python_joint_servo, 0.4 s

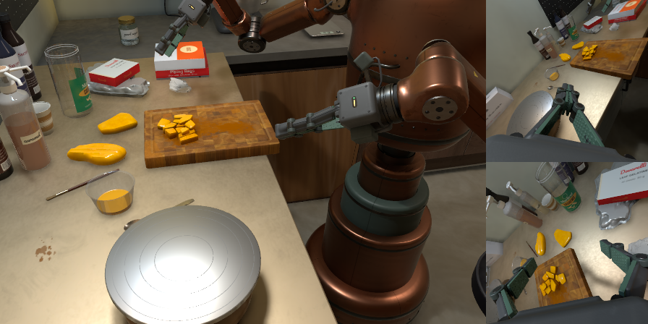R joints -5 55 53 120 -127 99 52, 431 -619 1082, 62 -31 -72, -73 -55 -40, 138. L joints 58 26 -26 101 80 -70 118, 652 -96 1121, 15 -87 -48, -76 21 -62, 0. Torso joints 399. Camera 1231 193 1526, -67 -45 -60, -56 83 0
right.servo_j([-0.095, 0.961, 0.923, 2.096, -2.216, 1.723, 0.906])
right.gripper.move(0.138)
left.servo_j([1.020, 0.459, -0.449, 1.759, 1.392, -1.217, 2.061])
left.gripper.move(0.000)
torso.move(0.399)

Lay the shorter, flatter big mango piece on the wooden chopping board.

right.servo_j([0.092, 1.270, 0.479, 1.864, -2.246, 1.746, 1.374])
left.servo_j([1.046, 0.370, -0.648, 1.775, 1.074, -1.146, 2.081])
